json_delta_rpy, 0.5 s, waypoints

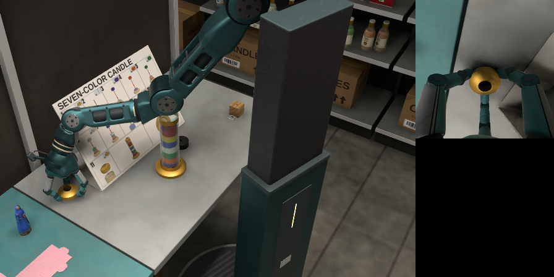R 323 450 20, 0 0 -100, 15 -99 0, 51, tips 0 -34 152, 29 17 152, -29 17 152. Base. Camera -749 801 1114, 59 -49 -64, -63 -78 1

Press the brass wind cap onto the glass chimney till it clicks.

{"arm": {"position": {"x": 0.0, "y": 0.0, "z": 54.0}, "grip": 0.25, "thumb": {"thumb_x": 0.0, "thumb_y": 21.0, "thumb_z": -8.0}, "index": {"index_x": -26.9, "index_y": -14.9, "index_z": -12.9}, "middle": {"middle_x": 27.9, "middle_y": -15.9, "middle_z": -13.0}}, "base": {"forward": 0.7, "left": 0.0, "turn_left": 0.0}}
